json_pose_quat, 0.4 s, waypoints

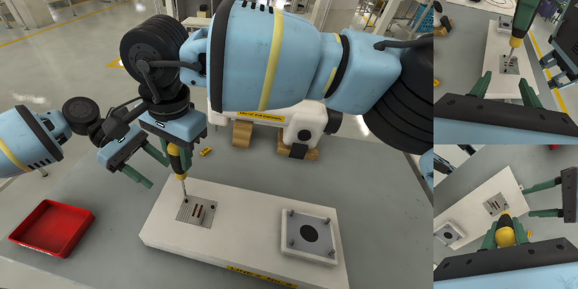R 419 110 224, 0 1 -100, 45 90 1, 29. L 447 182 137, -28 -80 -53, -95 32 1, 60. Base. Head 6 45. Camera 162 8 528, 71 7 -70, 10 -99 0
{"right": {"position": [0.419, 0.110, 0.224], "rotation": [0.000, 0.229, 0.973, 0.004], "gripper": 0.029}, "left": {"position": [0.447, 0.182, 0.137], "rotation": [0.397, 0.510, -0.710, 0.281], "gripper": 0.060}, "base": [0.000, 0.000, 0.000], "head": [0.100, 0.778]}

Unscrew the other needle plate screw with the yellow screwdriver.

{"right": {"position": [0.419, 0.112, 0.222], "rotation": [0.002, -0.240, 0.971, 0.004], "gripper": 0.000}, "left": {"position": [0.446, 0.182, 0.138], "rotation": [0.393, 0.509, -0.714, 0.276]}}
